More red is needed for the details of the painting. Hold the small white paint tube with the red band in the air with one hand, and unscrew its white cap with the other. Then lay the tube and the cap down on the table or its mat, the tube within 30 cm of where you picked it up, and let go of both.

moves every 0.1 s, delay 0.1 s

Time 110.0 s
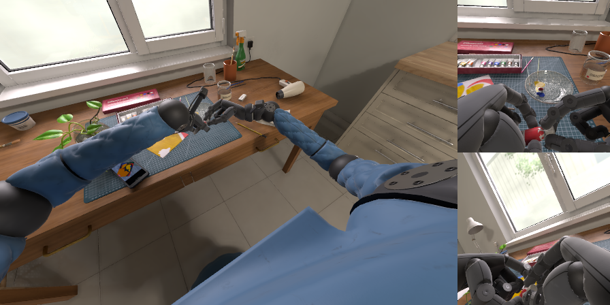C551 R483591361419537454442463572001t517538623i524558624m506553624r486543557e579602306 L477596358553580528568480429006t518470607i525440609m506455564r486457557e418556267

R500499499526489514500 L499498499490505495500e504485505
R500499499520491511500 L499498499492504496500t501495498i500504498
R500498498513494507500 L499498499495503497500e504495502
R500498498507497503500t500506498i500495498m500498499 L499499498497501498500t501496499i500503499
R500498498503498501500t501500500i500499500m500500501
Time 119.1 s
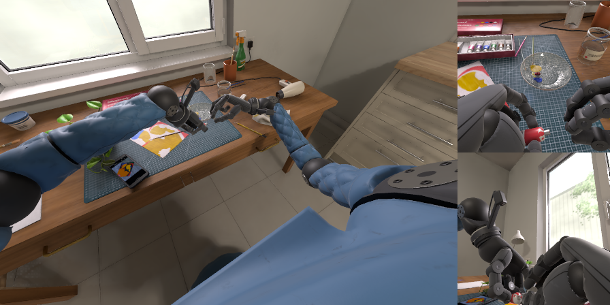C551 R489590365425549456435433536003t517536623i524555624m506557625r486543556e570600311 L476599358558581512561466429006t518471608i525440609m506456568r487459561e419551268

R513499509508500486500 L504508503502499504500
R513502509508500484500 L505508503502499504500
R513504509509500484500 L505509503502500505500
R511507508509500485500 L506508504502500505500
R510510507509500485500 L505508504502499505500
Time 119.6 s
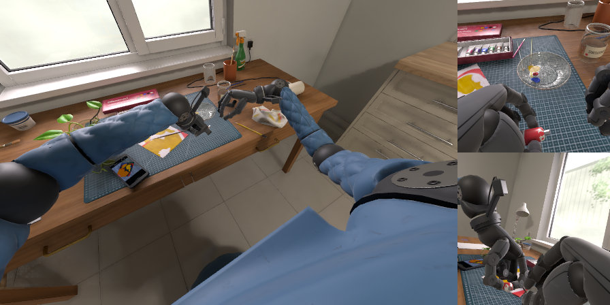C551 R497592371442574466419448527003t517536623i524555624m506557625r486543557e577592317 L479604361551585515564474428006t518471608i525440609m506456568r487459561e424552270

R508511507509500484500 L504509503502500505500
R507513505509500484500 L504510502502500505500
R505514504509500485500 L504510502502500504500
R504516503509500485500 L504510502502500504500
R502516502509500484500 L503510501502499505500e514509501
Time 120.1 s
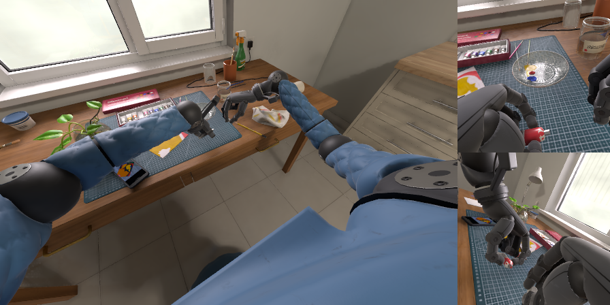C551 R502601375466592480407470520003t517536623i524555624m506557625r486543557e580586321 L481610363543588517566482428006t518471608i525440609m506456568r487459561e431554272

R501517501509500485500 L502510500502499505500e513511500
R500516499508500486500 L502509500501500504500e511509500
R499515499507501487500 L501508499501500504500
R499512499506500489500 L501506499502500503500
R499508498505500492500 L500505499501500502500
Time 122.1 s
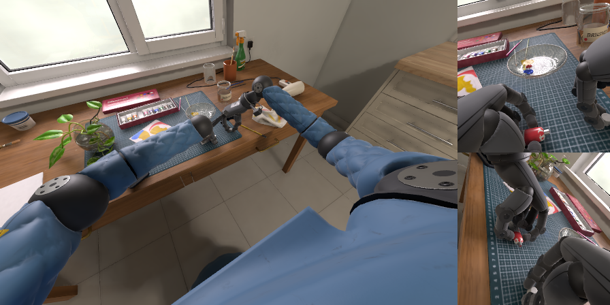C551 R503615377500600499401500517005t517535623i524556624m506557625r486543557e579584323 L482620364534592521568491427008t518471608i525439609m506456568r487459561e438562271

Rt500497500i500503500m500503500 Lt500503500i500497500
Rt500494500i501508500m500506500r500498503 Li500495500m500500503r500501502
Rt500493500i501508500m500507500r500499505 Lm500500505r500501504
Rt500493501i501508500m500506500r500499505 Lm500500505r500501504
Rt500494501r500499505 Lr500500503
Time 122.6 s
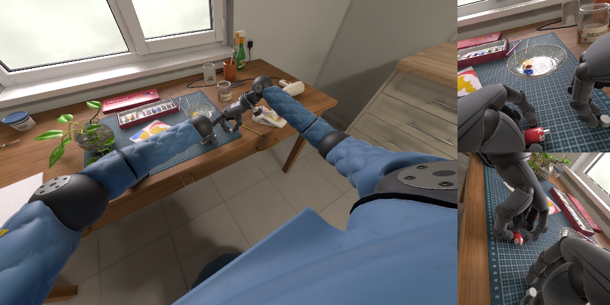C551 R503616376500600499401500517017t517530623i525563624m506564624r487542561e579584323 L482620364534592521568491427013t518475608i526433609m506456572r487460564e438562271

R500496499t500488501i501510500m500509500r500499504 L499496499t500505500i501494500m500500502r500500502
R500491498t500481500i501511500m500511500r500499503 L499491498t500510501i501490500
R502481498i501509500m500510500r500499502 L499481496
R505470497t500496500i500505501 L498471493t500505500
R510464496t500502500r500500501 L497466488i500499500
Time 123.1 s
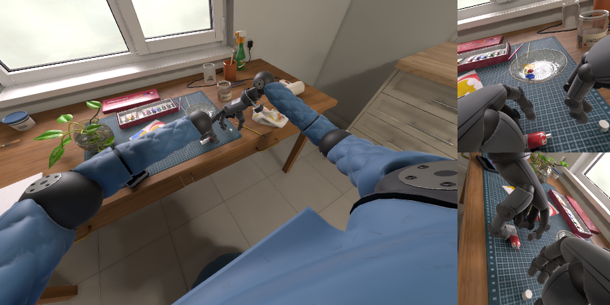C551 R504608376500600500401500517049t517512623i526578624m506578624r487540566e581582324 L481612363534592521568491427028t517484608i527423609m506456575r487460566e434559271

R515465495 L496465484
R519468494t500502500 L495468480499500500500e479484498
R522471493 L494471476
R520477493 L494477477
R515485495 L495485483
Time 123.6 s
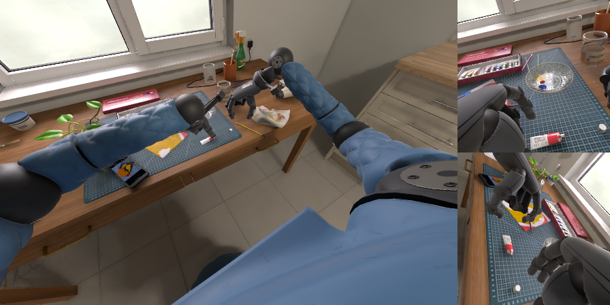C551 R513593374500600500401500517047t517515623i526578625m506578624r487540567e587576325 L479597354534592521569491428028t517485608i527423609m506456575r487460566e425553270

R508491497 L497492491
R503496498 L499497496
hold
hold
hold
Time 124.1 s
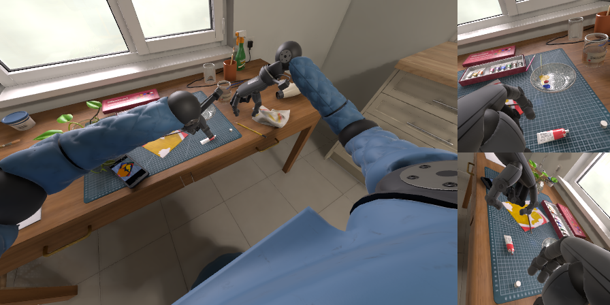C551 R517591373500600499401500517046t517515623i526578625m506578624r487540567e591574324 L478595350534592520568491428028t517485608i527423609m506456575r487460566e421551269

hold
hold
hold
hold
hold
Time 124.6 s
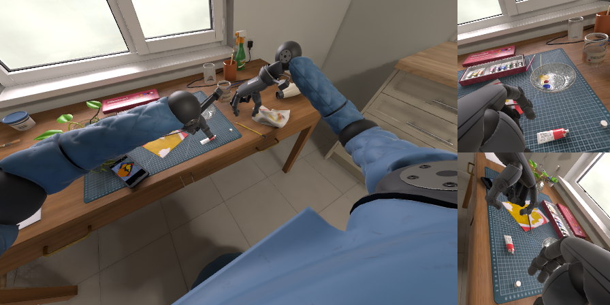C551 R517591373500600499401500517046t517515623i526578625m506578624r487540567e590574324 L478595351534592520568491428028t517485608i527423609m506456575r487460566e421551269

done
